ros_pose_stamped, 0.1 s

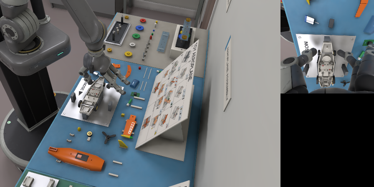R 383 130 46, 3 2 -100, 89 46 4, 65, tips 0 -45 171, 30 122 159, 0 43 173, -30 120 161. Base. Camera 1006 -387 887, -40 53 -75, 75 66 7
pose: {position: {x: 0.3830, y: 0.1303, z: 0.0456}, orientation: {x: 0.522, y: 0.853, z: 0.015, w: 0.011}}
gripper: {position: 0.0646}
thumb: {thumb_x: 0.0000, thumb_y: -0.0451, thumb_z: 0.1711}
index: {index_x: 0.0303, index_y: 0.1225, index_z: 0.1591}
middle: {middle_x: 0.0000, middle_y: 0.0428, middle_z: 0.1730}
ring: {ring_x: -0.0303, ring_y: 0.1201, ring_z: 0.1610}
base: {forward: 0.0000, left: 0.0000, turn_left: 0.000}

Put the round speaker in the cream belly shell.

pose: {position: {x: 0.3831, y: 0.1304, z: 0.0502}, orientation: {x: 0.522, y: 0.853, z: 0.015, w: 0.011}}
gripper: {position: 0.0647}
thumb: {thumb_x: 0.0000, thumb_y: -0.0449, thumb_z: 0.1713}
index: {index_x: 0.0303, index_y: 0.1245, index_z: 0.1575}
middle: {middle_x: 0.0000, middle_y: 0.0427, middle_z: 0.1731}
ring: {ring_x: -0.0303, ring_y: 0.1249, ring_z: 0.1569}
base: {forward: 0.0001, left: 0.0000, turn_left: 0.000}
